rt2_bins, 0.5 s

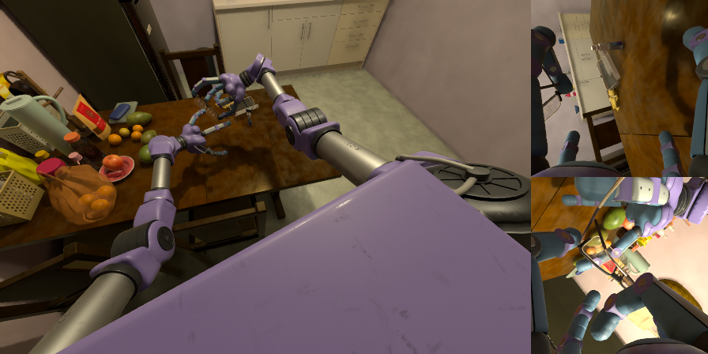R 820 -154 254, 20 86 -47, 12 46 88, 134, tips 0 -75 179, -26 0 113, 0 79 181, -55 0 179. L 800 -135 121, 43 -81 -40, -76 -8 -65, 195, tips 0 110 179, 110 0 179, 0 -110 179, -110 0 179. Camera 82 -34 757, 48 -26 -84, -48 -88 0

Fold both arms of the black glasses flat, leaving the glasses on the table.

0 128 128 128 128 128 128 99 128 128 128 128 128 128 128 128 128 128 128 128 147 140 159 128 128 128 0 128 128 128 128 128 128 128 128 128 128 128 128
